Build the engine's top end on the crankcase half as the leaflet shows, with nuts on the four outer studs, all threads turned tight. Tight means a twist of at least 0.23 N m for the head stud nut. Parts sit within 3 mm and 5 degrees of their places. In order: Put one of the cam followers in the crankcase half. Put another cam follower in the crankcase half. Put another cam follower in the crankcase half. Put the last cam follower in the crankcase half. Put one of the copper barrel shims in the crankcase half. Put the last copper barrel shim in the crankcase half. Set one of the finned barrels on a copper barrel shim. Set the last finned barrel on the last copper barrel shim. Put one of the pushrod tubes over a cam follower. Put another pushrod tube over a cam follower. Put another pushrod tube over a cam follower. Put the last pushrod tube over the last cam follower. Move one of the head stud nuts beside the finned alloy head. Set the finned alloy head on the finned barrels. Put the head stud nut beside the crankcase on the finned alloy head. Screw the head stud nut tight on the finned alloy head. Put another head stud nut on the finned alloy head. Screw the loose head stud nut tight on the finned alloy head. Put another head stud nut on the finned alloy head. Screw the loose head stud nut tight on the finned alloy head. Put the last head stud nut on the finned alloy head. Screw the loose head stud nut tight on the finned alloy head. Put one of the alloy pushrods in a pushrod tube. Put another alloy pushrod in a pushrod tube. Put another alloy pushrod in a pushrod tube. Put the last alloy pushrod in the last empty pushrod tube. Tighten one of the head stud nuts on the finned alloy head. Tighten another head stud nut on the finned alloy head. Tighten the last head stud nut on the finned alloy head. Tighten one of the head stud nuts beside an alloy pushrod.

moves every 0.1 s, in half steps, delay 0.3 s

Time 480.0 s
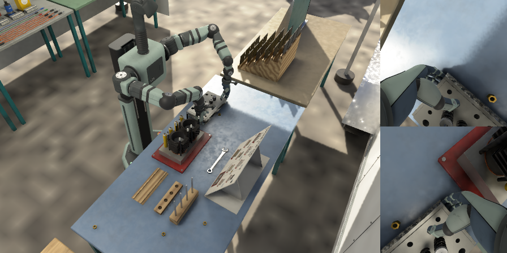C548 R518845588542569559460572444063t512504605i517579605m503580605r489577602e465763539 L549844630457569441458427445063t513496604i518420605m504419604r490423602e530751689

Ri500491501m501489501r501496501 Li500510501m500512501r500505501
Ri500490501m501488500 Li500511501m500513501
Ri500489501m501487500 Li500512501m500514501r500506500
R511500520507500493500m501486500r500496501 L485502481i500512501m500515501
R511498520i501488501m501485500 Li500512501m500515501
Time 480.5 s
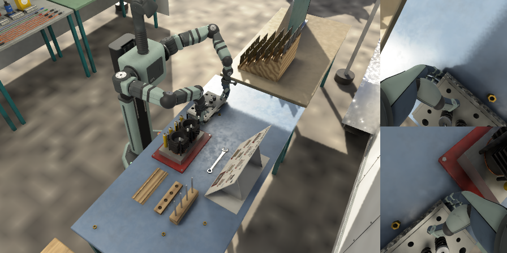C548 R518845588542570558460572443063t512504605i517579605m503580605r490577602e465763540 L549844630457570442458428445063t513496604i518421605m504420605r490423602e530751689

R511498520m501485500r500496500 Li500513501m500516500r499505500
Ri500488501m501484500 Li500513501m499517500
R512498522i500488501m500483499r500496500 L482500477i500513501
R516496525i500487501 L480500474i500513500m500518499r500505501
R517496529m501483499 L478500474i500514500
R519496532m501482499 L476500472m500519499
Ri500486501m501481499 Li500515500m500520499
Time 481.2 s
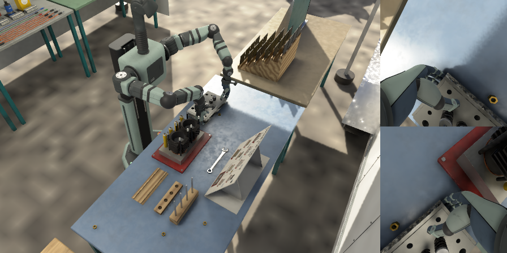C548 R518845588542570558459571443061t512504605i518577605m503578605r489575602e466763540 L549844630458570443458429444061t513496604i518423605m503421605r489425602e530751689

Rm501480498
Ri500485500m501479498 Li500516500m500521498
Ri500484500 Lm500522498
R517494529m501478498 Lm500523498
